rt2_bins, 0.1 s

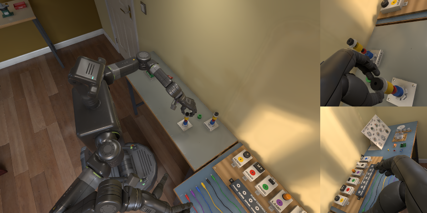R 206 -463 1320, 79 29 -54, 32 -95 -4, 96, tips 15 -12 123, 21 106 124, 4 106 125, -13 107 122, -28 104 102. L 487 -36 1005, 0 0 -100, -84 54 0, 28, tips 15 -25 124, 24 -69 126, 7 -68 125, -10 -41 58, -21 -39 53. Base. Camera 126 -534 1962, 19 53 -83, 94 -34 -1

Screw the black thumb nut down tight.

0 128 128 128 128 128 128 0 128 128 128 128 128 128 128 128 128 128 128 128 128 128 128 128 128 128 128 128 169 180 128 128 128 128 128 128 128 128 128 128 128 128 128 128 128 128 128 128
